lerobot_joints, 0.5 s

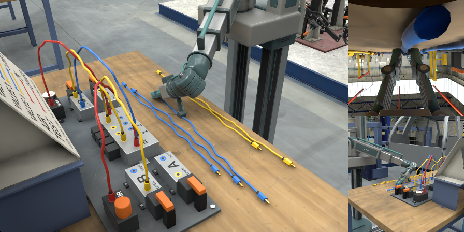R joints -38 73 91 88 -48 -107 -56, 547 181 19, 6 -84 -53, 100 8 0, 14. Torso joints 700. Camera 1053 1130 633, -43 -71 -55, -85 53 -3
{"j1.pos": -37.7, "j2.pos": 72.7, "j3.pos": 91.1, "j4.pos": 88.0, "j5.pos": -47.5, "j6.pos": -106.7, "j7.pos": -56.4, "grip.pos": 14, "t1.pos": 700.4}

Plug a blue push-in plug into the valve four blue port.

{"j1.pos": -36.8, "j2.pos": 76.3, "j3.pos": 87.5, "j4.pos": 84.4, "j5.pos": -45.2, "j6.pos": -106.8, "j7.pos": -58.3, "grip.pos": 0, "t1.pos": 700.5}
